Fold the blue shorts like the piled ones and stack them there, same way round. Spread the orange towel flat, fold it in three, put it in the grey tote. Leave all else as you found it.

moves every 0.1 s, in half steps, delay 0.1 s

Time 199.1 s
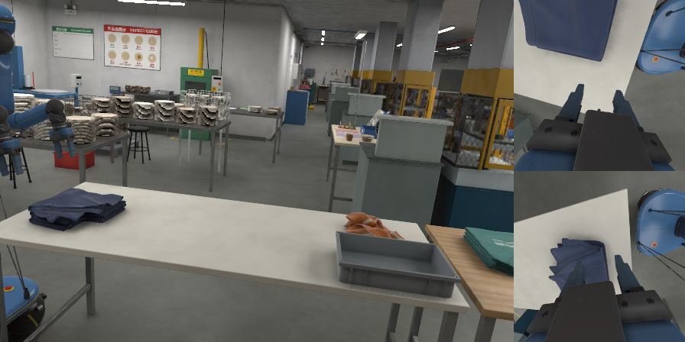C515 R271621628521598497404521519056e183588629 L286621709521598496404521518056e202588735

hold
B500501500
B498504498
B496510495
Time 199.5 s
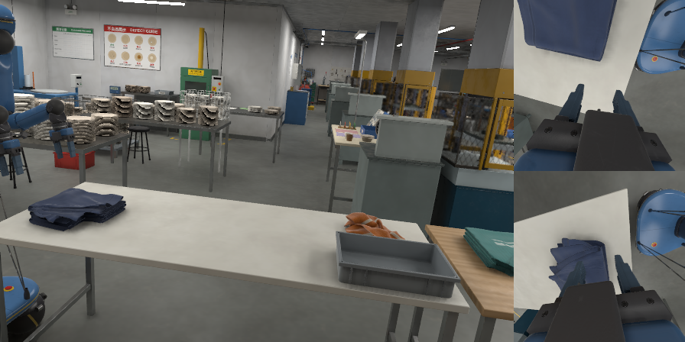C515 R271621628521598497404521519056e183588629 L286621709520598496404520518056e202588735

B493517492
B491523489
B488528486
B487532484
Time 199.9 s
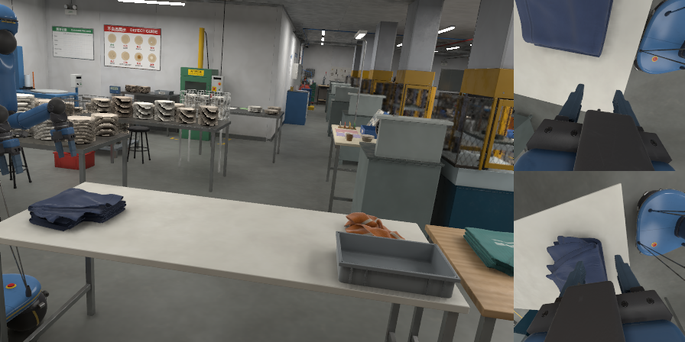C515 R268621633520598496405521522056e180588636 L286621714520598496404520521056e202588741

B485536483
B484540481
B483543479
B483545478
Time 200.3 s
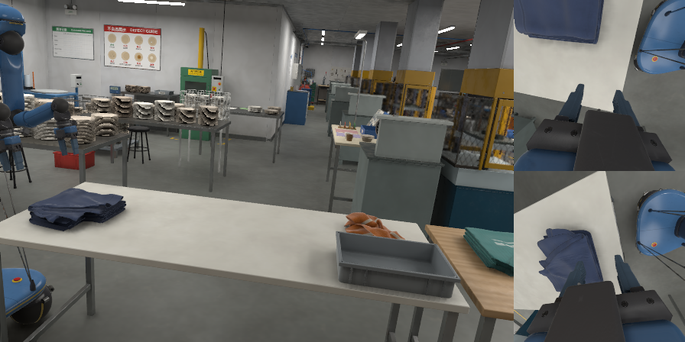C515 R262621646520598495406521527056e174588652 L284621725520598494406520526056e202588756

B482545478
B482546478
B482546478
B483544478
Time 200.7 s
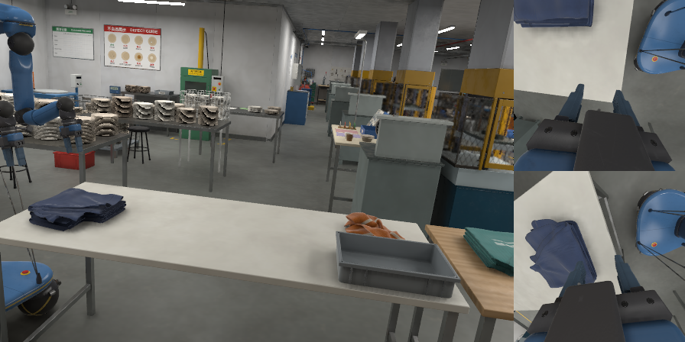C515 R255621662520598493408521533056e169588674 L283621740519598493408520533056e204588776

B483542479
B484539481
B485536483
B487532484
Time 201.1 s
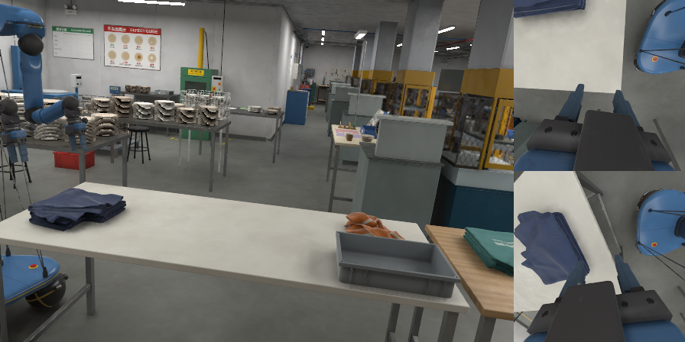C515 R251621677519598492410521539056e165588694 L283621752519598492410520539056e206588794

R499500498 B489527486
B491522489
B493517492
B496511495
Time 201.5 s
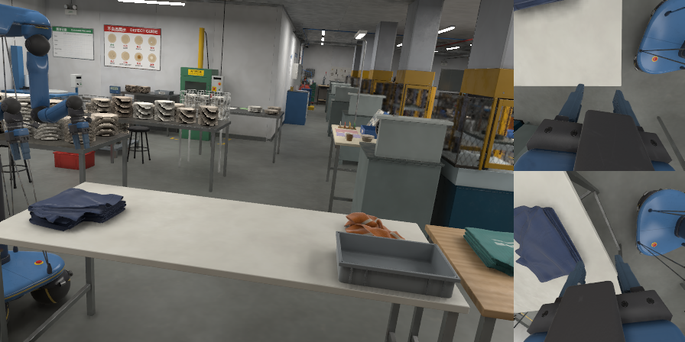C515 R248621686519598491412521542056e163588708 L284621760518598491412520542056e209588805

B498505498
B499503498
B499506496
B497513493
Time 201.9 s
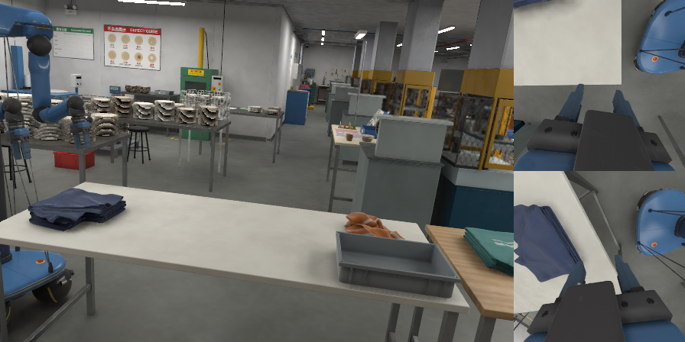C515 R248621688519598491412521543056e163588712 L284621761518598491412520543056e209588809

B496520489
B494525486
B493530483
B493535481
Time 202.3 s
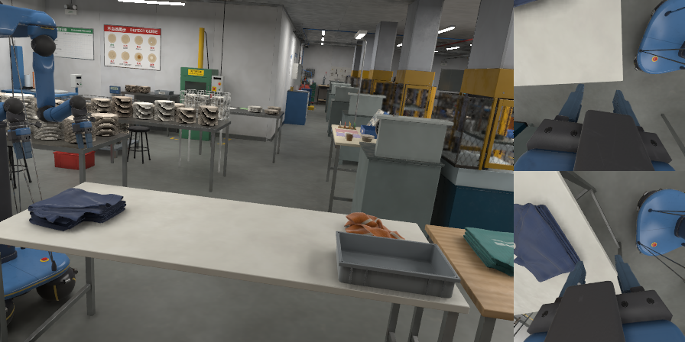C515 R247621694519598491414521547056e163588719 L286621766518598490414520546056e213588815

B493539478
B492542475
B491545473
B490547473
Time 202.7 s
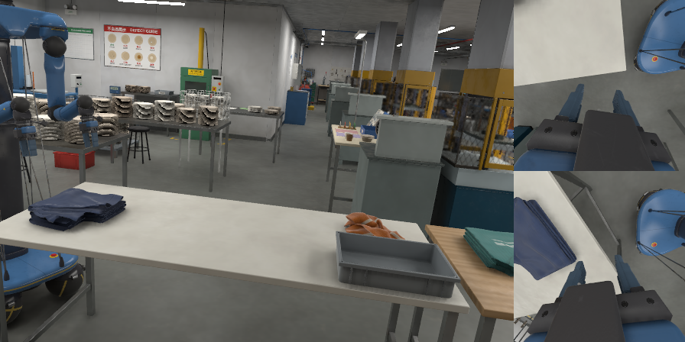C515 R247621705518598489418521553056e164588737 L291621775517598489417520552056e221588828

B490549472
B490551471
B490552471
B490551471
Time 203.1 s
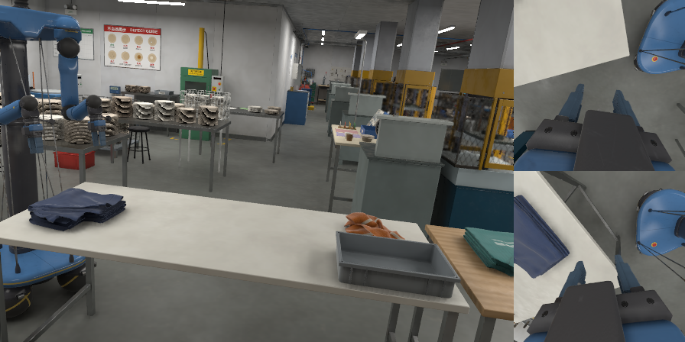C515 R247621721517598488423521560056e168588758 L297621786516598487422520559056e232588845

B490550471
B490548472
B491546473
B491543475
